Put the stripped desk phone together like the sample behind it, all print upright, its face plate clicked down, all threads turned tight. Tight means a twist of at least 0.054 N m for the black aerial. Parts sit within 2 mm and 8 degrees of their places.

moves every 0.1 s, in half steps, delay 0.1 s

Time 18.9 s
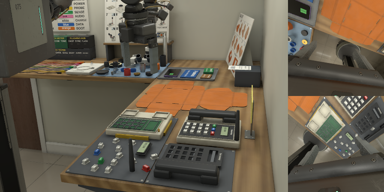C518 R494556475503600506559503420110e448461432 L505555612500600500485500401110e458469649

R501536459497572503500
R498534463497564503500
R497530467497556503500
R497526469497550503500
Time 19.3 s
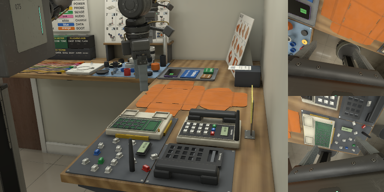C518 R494564466502600503509503400110e450470425 L505555612500600500485500401110e458469649

R496522472497542503500
R497516479498532501500
R495512485498524501500
R496508491498514501500
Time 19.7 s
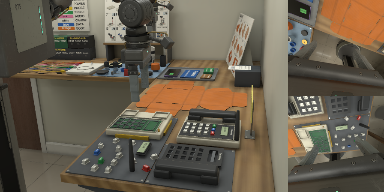C518 R494569460500600501477501403110e450474422 L505555612500600500485500401110e458469649

R499504496500506500500
R500500500
hold
hold
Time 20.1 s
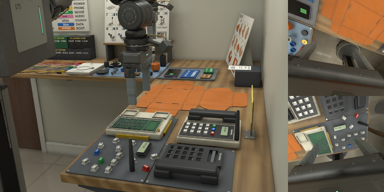C518 R493570458500600500470500405110e451475421 L505555612500600500485500401110e458469649

R501518494500500500462
R503540488
R503568480
R503588476
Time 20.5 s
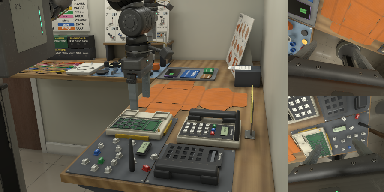C518 R494575457500600500470500405086e451478420 L505555612500600500485500401110e458469649

R503598476e518578484
R505596481e516582485
R503578488e510566490
R499554496
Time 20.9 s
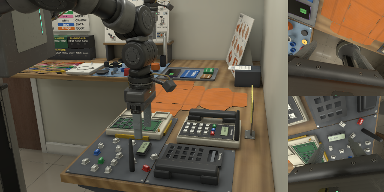C518 R494596452499600500470500405072e455493417 L505555611500600500485500401110e458469649

R498526500
hold
hold
hold
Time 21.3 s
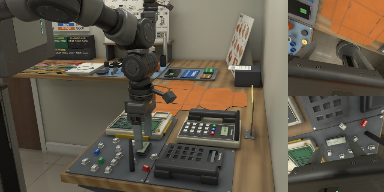C518 R494601452500600500470500405072e456499417 L505555612500600500485500401110e458469649

R500518500
R500532500
R500526500
R500510498
hold
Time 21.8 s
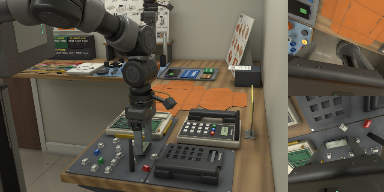C518 R495606452500600500470500405072e457502417 L505555612500600500485500401110e458469649

hold
R500500500500500500486
R500500500
hold
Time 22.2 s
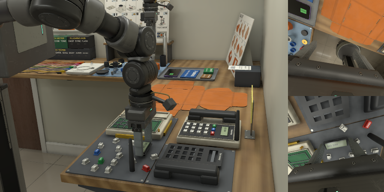C518 R495606452500600500470500405072e457502417 L505555612500600500485500401110e458469649

hold
hold
hold
R500498500
R500492500
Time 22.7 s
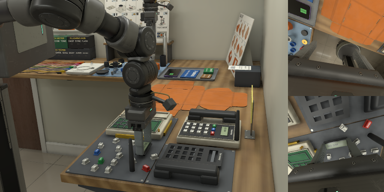C518 R494606452500600500470500405062e457502417 L505555612500600500485500401110e458469649

R499482504500500500495
R502466519
R507454539
R512462571
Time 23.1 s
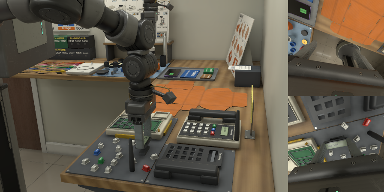C518 R495601455500600500470500405061e457500417 L505555611500600500485500401110e458469649

R517480596
R520496609
R519504605e535504588
R514514581
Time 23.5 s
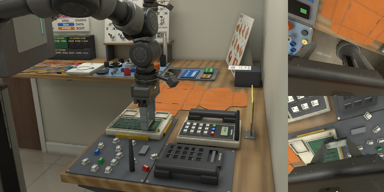C518 R499597475499600500470500405061e463498431 L505555612500600500485500401110e458469649

R511518552
R505518524
R501512506
R500506498
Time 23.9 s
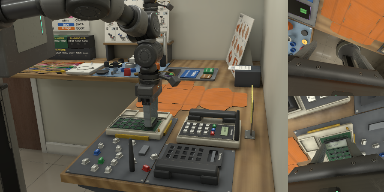C518 R500600485500600500470500405061e467501442 L505555612500600500485500401110e458469649

hold
hold
R500502500
R498504500
R498506500
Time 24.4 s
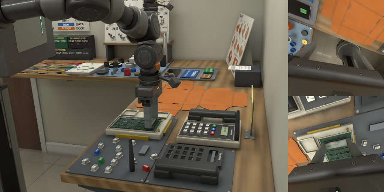C518 R500601485500600500470500405061e467501442 L505555612500600500485500401110e458469649

R500506500500500500510
R500504500500500500506
hold
hold
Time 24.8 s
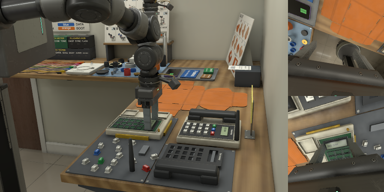C518 R500602485500600500470500405067e467502442 L505555612500600500485500401110e458469649

hold
R500488500
R499476498500498500465
R497462487500484500500
R494452472500468500500
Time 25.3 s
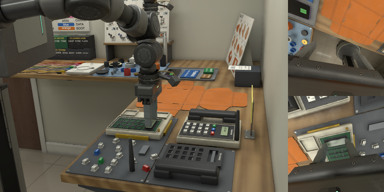C518 R500599484500600500472500404046e467501442 L505555612500600500485500401110e458469649

R486454445500456500500
R481460422500446500500
R480468409500442500500
R478472407500442500500
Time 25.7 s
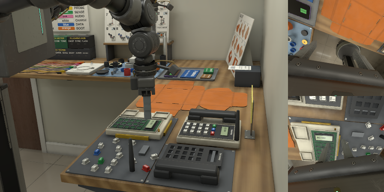C518 R497590471500600500507500400032e462492432 L505555612500600500485500401110e458469649

R476476406500442500500
R476476406500442502500e455484430
R478482407500442502500e453500428
R479488405500442500500e453506430
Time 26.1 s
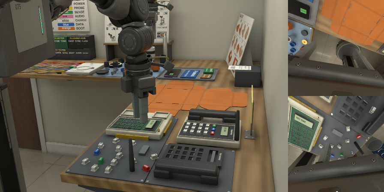C518 R492584451500600500548500412032e453486417 L505555612500600500485500401110e458469649

R478494407500442500500e452512433
R479498415498446500500e454516440
R483502432498458500500
R488500454500472500500
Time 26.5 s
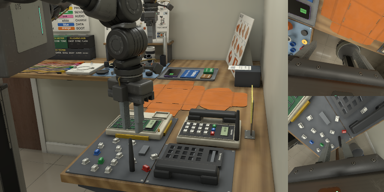C518 R488583432500600500579500439032e442488402 L505555611500600500485500401110e458469649

R495500478500486502500
hold
R500500500
R500500500
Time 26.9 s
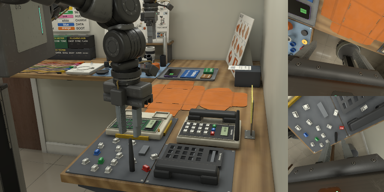C518 R487583428500600500584500446032e439488399 L505555612500600500485500401110e458469649

R500504500
R500522500
R500546500
R500572500
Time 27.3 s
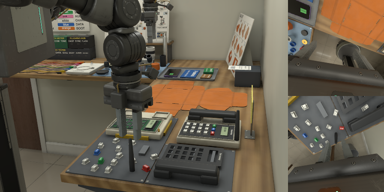C518 R487587428500600500584500446032e440490399 L505555612500600500485500401110e458469649

R500586500e515566497
R498574500e508562494
R498552500500500498500e506540499
R500526500e504520501
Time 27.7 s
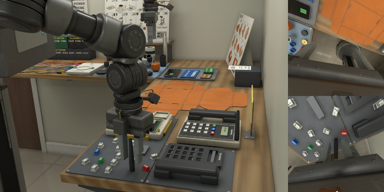C518 R487603428499600500584501446032e443502399 L505556611500600500485500401110e458469649

R500510500500500498478e503508503
R500504500500500500500e500502500
hold
hold
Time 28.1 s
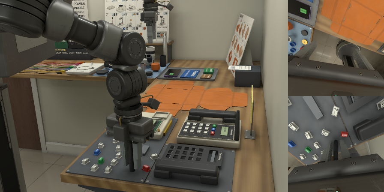C518 R487605428500600500584500446017e443504399 L505556612500600500485500401110e458469649

R500498500500500500496
hold
R500498502500500500496
R500492500
R500482502500496500500
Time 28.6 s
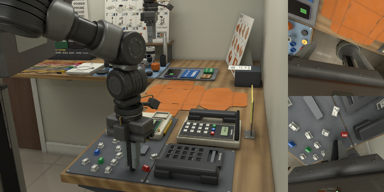C518 R487605428500600500584500446013e443504399 L505555612500600500485500401110e458469649

R502464509500480500500
R508448518500462500500
R520450546500448500500
R530464573500436500500
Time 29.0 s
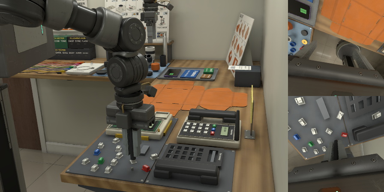C518 R488597431500600500593500463013e443499400 L505555611500600500485500401110e458469649

R535482588500432500500
R538494591500432500500
R540498593500430500500
R538500595500430500500
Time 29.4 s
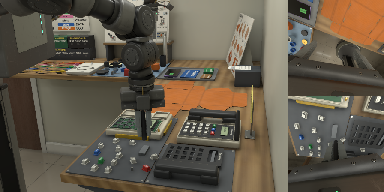C518 R496593449500600500599500513013e453495413 L505555612500600500485500401110e458469649

R536500593500434500500
R536502584500438498500
R529506568502450499500e527496570
R518510545502464500500
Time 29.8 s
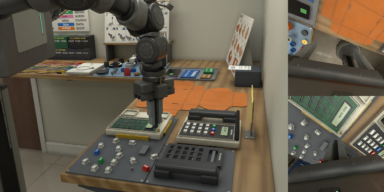C518 R504594469500600500581500558013e462494431 L505555612500600500485500401110e458469649

R509510523500480500500
R503510505
hold
hold
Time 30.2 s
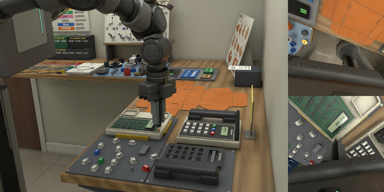C518 R506596473500600500574500568013e465494438 L505555612500600500485500401110e458469649

R498500500
hold
hold
R500504500
R500508500
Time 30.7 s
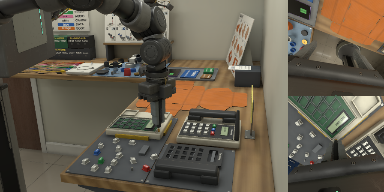C518 R506596473500600500574500567013e465494438 L505555612500600500485500401110e458469649

R500508502
R500508500
R500508500
R498508500
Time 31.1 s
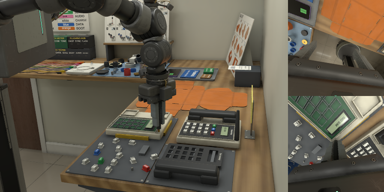C518 R506598473500600500574500567013e465496438 L505555612500600500485500401110e458469649

R498506500
R500506500500508500500
R500502500500548500500
R500502500500592500500
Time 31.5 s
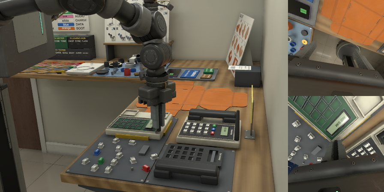C518 R506599473500600500575500566013e465497438 L505555612500600500485500401110e458469649

R500502500500612500500
R500502500500618500500
R500502500500620500500
R500502500500618500500
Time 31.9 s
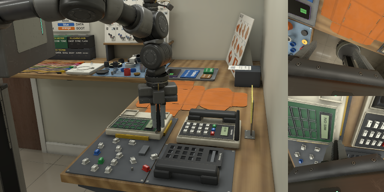C518 R506599473500600500600500495013e465502436 L505555612500600500485500401110e458469649

R500502500500618500500
R500502500500618500500e499512494
R500502500500616500500e500502500
R500502500500616500500e500498500
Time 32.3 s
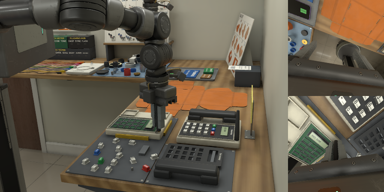C518 R506599473500600500560500420013e465507434 L505555612500600500485500401110e458469649

R500502500500618500500e500500500
R500502500500620500500e500498500
R500502500500618500500e500502500
R500502500500618500500e500504500
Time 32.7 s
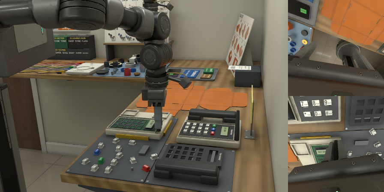C518 R506599473500600500477500403013e465506434 L505555612500600500485500401110e458469649

R500502500500618500500e500498500
R500502500500616500500
R500502500500616500500e500500500
R500502500500620500500
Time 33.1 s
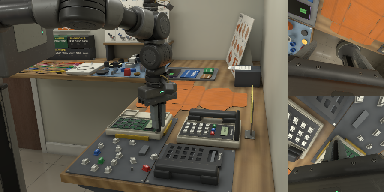C518 R506599473500600500411500455013e465507433 L505555612500600500485500401110e458469649

R500502500500620500500e500498500
R500502500500618500500e500496500
R500502500500616500500e500496500
R500502500500618500500e500498500
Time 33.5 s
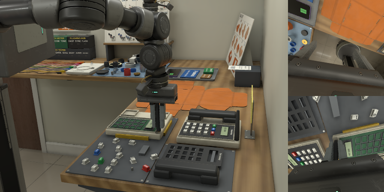C518 R506599473500600500408500540013e465507434 L505555612500600500485500401110e458469649

R500502500500618500500e500504500
R500502500500618500500e500500500
R500502500500618500500e500506500
R500502500500610500500
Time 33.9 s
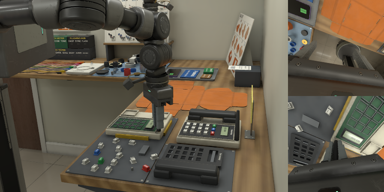C518 R506599473500600500472500596013e465506434 L505555612500600500485500401110e458469649

R500500500500570500500
R500500500500526500500
hold
hold
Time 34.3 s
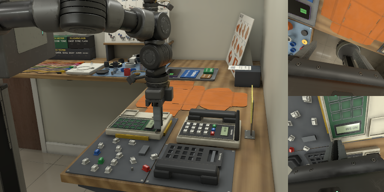C518 R506599473500600500525500597013e465509433 L505555612500600500485500401110e458469649

R500500500500500500510
R500500500500500500507
hold
hold
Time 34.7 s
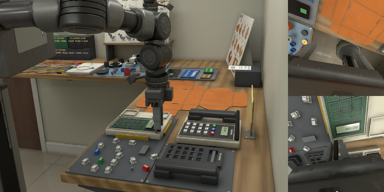C518 R506599473500600500525500597020e465509433 L505555612500600500485500401110e458469649

R500500500500492500500
R500500500500450500500e501484504
R500498500500406500500
R500498500500386500500
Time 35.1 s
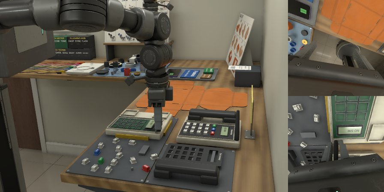C518 R506599473500600500500500600020e465508434 L505555611500600500485500401110e458469649

R498500500500384500500e500474508
R500498500500382500500
R500498500500382500500
R500500500500384500500e499470512
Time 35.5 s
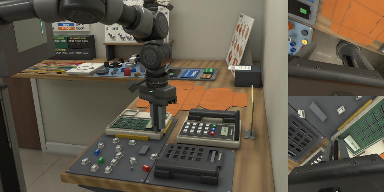C518 R506599473500600500423500564020e465502435 L505555612500600500485500401110e458469649

R500500500500384500500
R500498500500382500500e500486508
R500498500500384500500e500500500
R500500498500382500500e501502502
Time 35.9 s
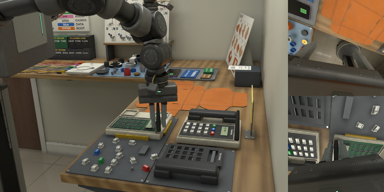C518 R506599473500600500402500482020e465497438 L505555612500600500485500401110e458469649

R500500498500382500500e501502502
R500500500500384500500e500500500
R498500500500382500500e500500500
R500500500500382500500e500500500
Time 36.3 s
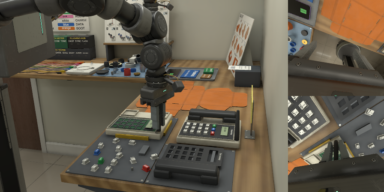C518 R506599473500600500450500413020e465497438 L505555612500600500485500401110e458469649

R500500500500382500500e500500500
R500500500500382500500e500500500
R500500500500384500500e500506498
R500500500500382500500
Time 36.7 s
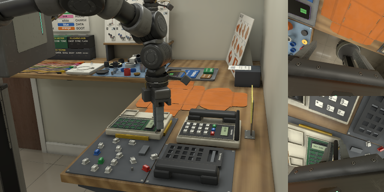C518 R506599473500600500535500406020e465497438 L505555612500600500485500401110e458469649

R500500500500382500500e500500500
R500498500500384500500
R498500500500382500500e499496498
R500500500500382500500e499502496
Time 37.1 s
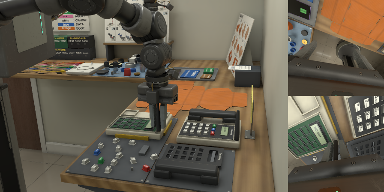C518 R506599473500600500595500467020e465497438 L505555612500600500485500401110e458469649

R498500500500384500500
R500500500500382500500
R500498500500390502490
R500498500500430502500
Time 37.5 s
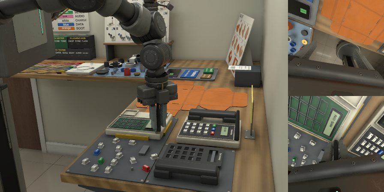C518 R506599473500600500586500551020e465495439 L505555611500600500485500401110e458469649

hold
hold
R500500500500508500500
R500500500500548500496
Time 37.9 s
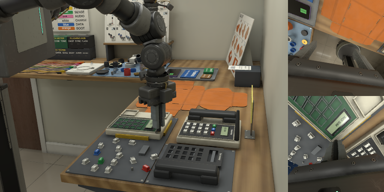C518 R506599473500600500574500567013e465493441 L505555611500600500485500401110e458469649

R500500500500592500500
R500500500500614498500
R500500500500620498500
R500500500500618500500
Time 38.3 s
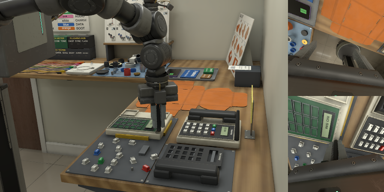C518 R506599473500600500600500506013e465497438 L505555612500600500485500401110e458469649

R500500500500616500500
R500500500500616500500
R500500500500620500500
R500500500500618498500
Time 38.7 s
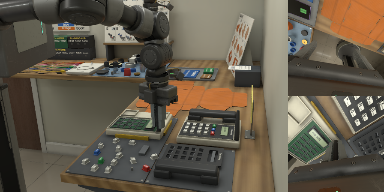C518 R506599473500600500569500428013e465503435 L505555612500600500485500401110e458469649

R500500500500618498500e499510496
R500500500500618500500
R500500500500618500500e500498500
R500500500500618500500e500496500
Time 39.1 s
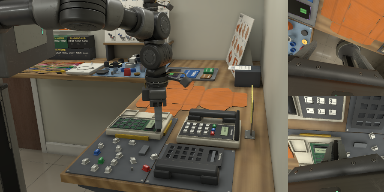C518 R506599473500600500488500401013e465507434 L505555612500600500485500401110e458469649

R500500500500618500500e500496500
R500500500500618500500e500502500
R500500498500618500500e500500500
R500500498500616500500e500498500
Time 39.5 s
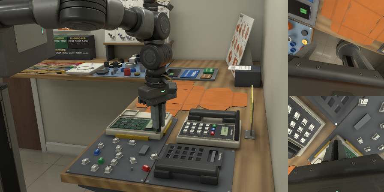C518 R506599473500600500416500446013e465507434 L505555612500600500485500401110e458469649

R499500498500618500500e500500500
R499500498500618500500e500494502
R500500500500620500500
R500500500500618500500e500504500
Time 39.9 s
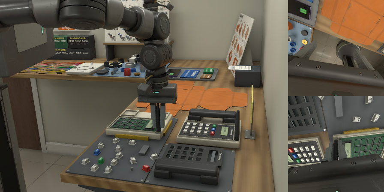C518 R506599473500600500405500530013e465506434 L505556612500600500485500401110e458469649

R500500500500616500500e500502498
R498500500500618500500e500496500
R498500500500618500500
R498500500500618500500e499512496
